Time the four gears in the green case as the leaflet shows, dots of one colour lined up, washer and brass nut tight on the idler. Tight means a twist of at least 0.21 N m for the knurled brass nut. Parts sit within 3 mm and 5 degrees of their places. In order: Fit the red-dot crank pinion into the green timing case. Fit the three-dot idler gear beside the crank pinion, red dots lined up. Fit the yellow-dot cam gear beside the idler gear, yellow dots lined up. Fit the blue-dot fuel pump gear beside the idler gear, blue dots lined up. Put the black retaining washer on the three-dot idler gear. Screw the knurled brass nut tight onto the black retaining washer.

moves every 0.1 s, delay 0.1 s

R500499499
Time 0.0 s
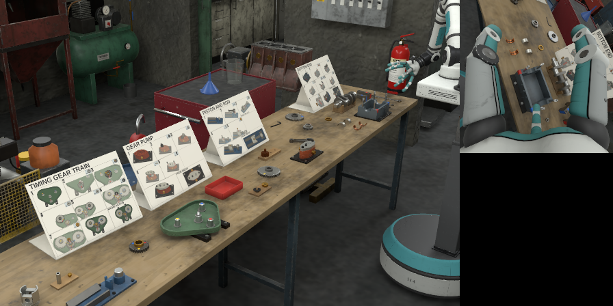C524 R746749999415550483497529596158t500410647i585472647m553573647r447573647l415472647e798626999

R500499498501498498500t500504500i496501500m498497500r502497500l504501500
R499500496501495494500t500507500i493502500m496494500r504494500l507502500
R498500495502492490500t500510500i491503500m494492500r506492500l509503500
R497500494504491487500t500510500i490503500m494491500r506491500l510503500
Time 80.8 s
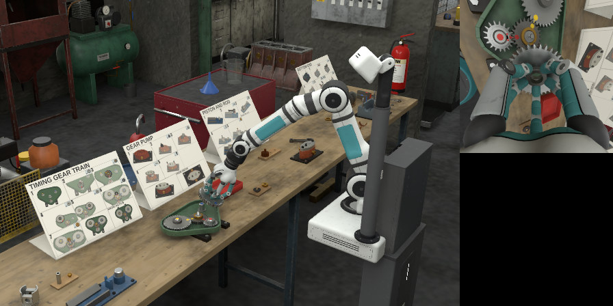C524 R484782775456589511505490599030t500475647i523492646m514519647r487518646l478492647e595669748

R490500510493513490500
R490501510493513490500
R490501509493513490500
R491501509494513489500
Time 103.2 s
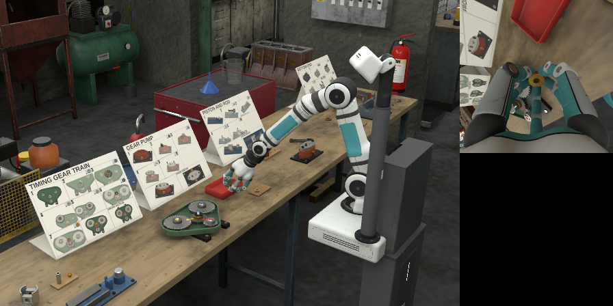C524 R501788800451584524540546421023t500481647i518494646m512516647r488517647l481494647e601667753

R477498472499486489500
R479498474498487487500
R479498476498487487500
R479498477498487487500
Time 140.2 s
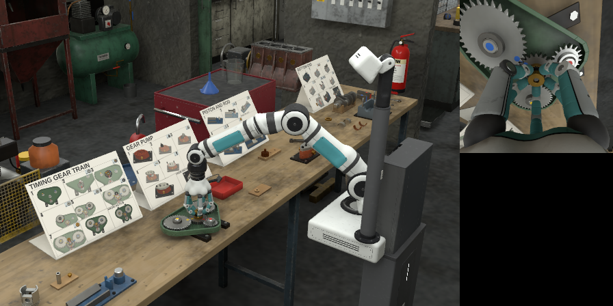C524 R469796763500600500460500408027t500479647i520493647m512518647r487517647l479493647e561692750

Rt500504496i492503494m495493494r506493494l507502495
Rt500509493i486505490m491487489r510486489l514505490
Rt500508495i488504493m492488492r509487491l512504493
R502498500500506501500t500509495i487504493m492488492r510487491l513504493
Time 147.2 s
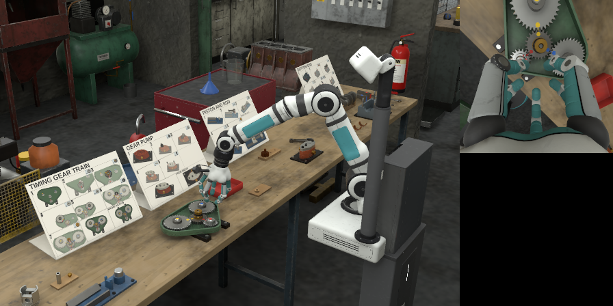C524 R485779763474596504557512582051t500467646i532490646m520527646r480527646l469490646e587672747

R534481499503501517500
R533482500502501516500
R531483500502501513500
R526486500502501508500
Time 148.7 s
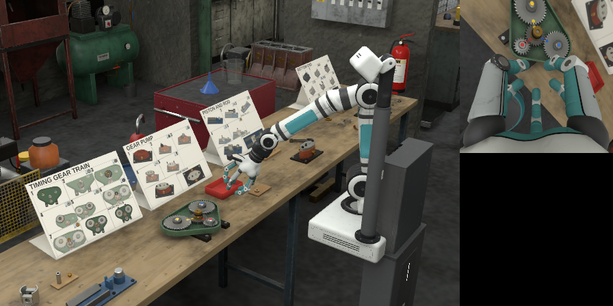C524 R504767763447584509552524582051t500467646i532490646m520527646r480527646l469490646e624663741

hold
hold
hold
hold
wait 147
done
